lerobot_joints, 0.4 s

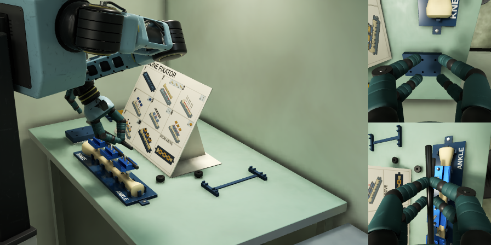R joints 76 -4 -117 104 -114 101 135, 296 -26 151, 26 -45 -85, -89 23 -40, 0, tips 18 -6 130, 19 6 130, -19 11 131, -19 -10 131. L joints 91 59 -123 107 -100 59 -147, 422 279 140, 0 0 -100, -95 30 0, 24, tips 19 20 131, 19 -20 131, -19 -19 131, -19 20 131. Torso joints 908. Base. Camera -709 -1137 795, 71 60 -37, 65 -76 0
{"right_j1.pos": 75.9, "right_j2.pos": -3.8, "right_j3.pos": -117.1, "right_j4.pos": 104.1, "right_j5.pos": -114.0, "right_j6.pos": 100.8, "right_j7.pos": 134.8, "right_grip.pos": 0, "right_thumb_x.pos": 18.5, "right_thumb_y.pos": -5.8, "right_thumb_z.pos": 129.7, "right_index_x.pos": 18.6, "right_index_y.pos": 6.1, "right_index_z.pos": 130.1, "right_middle_x.pos": -18.6, "right_middle_y.pos": 11.4, "right_middle_z.pos": 131.2, "right_ring_x.pos": -18.6, "right_ring_y.pos": -10.1, "right_ring_z.pos": 131.3, "left_j1.pos": 91.0, "left_j2.pos": 58.9, "left_j3.pos": -123.2, "left_j4.pos": 106.5, "left_j5.pos": -99.9, "left_j6.pos": 58.6, "left_j7.pos": -147.3, "left_grip.pos": 22, "left_thumb_x.pos": 18.6, "left_thumb_y.pos": 20.3, "left_thumb_z.pos": 130.6, "left_index_x.pos": 18.6, "left_index_y.pos": -20.4, "left_index_z.pos": 130.8, "left_middle_x.pos": -18.6, "left_middle_y.pos": -19.5, "left_middle_z.pos": 131.0, "left_ring_x.pos": -18.6, "left_ring_y.pos": 19.7, "left_ring_z.pos": 131.0, "t1.pos": 907.5, "forward.pos": 0.0, "left.pos": 0.0, "turn_left.pos": 0.0}

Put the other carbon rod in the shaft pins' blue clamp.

{"right_j1.pos": 71.8, "right_j2.pos": -7.0, "right_j3.pos": -118.7, "right_j4.pos": 98.5, "right_j5.pos": -115.2, "right_j6.pos": 99.7, "right_j7.pos": 137.5, "right_grip.pos": 0, "right_thumb_x.pos": 18.5, "right_thumb_y.pos": -1.0, "right_thumb_z.pos": 128.2, "right_index_x.pos": 18.6, "right_index_y.pos": -2.1, "right_index_z.pos": 126.4, "right_middle_x.pos": -18.6, "right_middle_y.pos": -0.9, "right_middle_z.pos": 125.8, "right_ring_x.pos": -18.6, "right_ring_y.pos": 1.8, "right_ring_z.pos": 125.9, "left_j1.pos": 90.9, "left_j2.pos": 58.8, "left_j3.pos": -123.2, "left_j4.pos": 106.5, "left_j5.pos": -99.8, "left_j6.pos": 58.6, "left_j7.pos": -147.3, "left_grip.pos": 22, "left_thumb_x.pos": 18.7, "left_thumb_y.pos": 19.8, "left_thumb_z.pos": 130.5, "left_index_x.pos": 18.6, "left_index_y.pos": -20.4, "left_index_z.pos": 130.8, "left_middle_x.pos": -18.6, "left_middle_y.pos": -19.4, "left_middle_z.pos": 130.9, "left_ring_x.pos": -18.6, "left_ring_y.pos": 20.1, "left_ring_z.pos": 131.1, "t1.pos": 907.7, "forward.pos": 0.1, "left.pos": 0.1, "turn_left.pos": 0.0}
